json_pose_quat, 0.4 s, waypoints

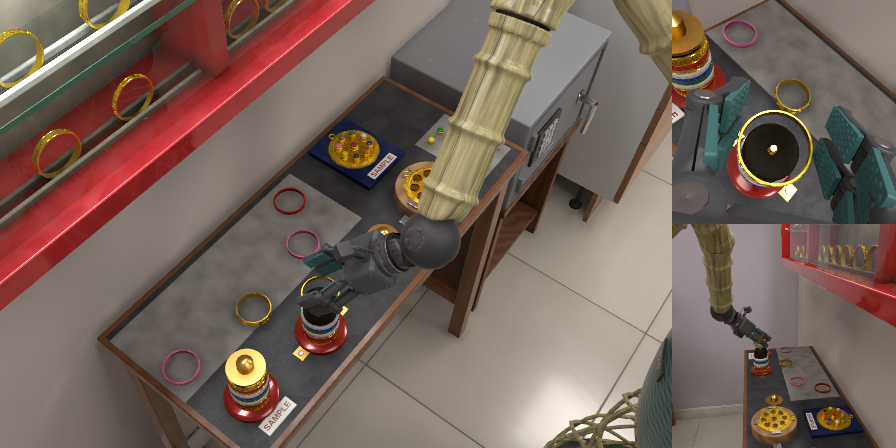R 725 9 157, 72 16 -68, 22 -98 1, 65. Base. Camera 479 608 1193, 20 -56 -80, -94 -34 0
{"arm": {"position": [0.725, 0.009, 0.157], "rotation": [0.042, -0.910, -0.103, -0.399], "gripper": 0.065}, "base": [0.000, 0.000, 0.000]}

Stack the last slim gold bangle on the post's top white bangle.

{"arm": {"position": [0.725, 0.010, 0.130], "gripper": 0.062}}
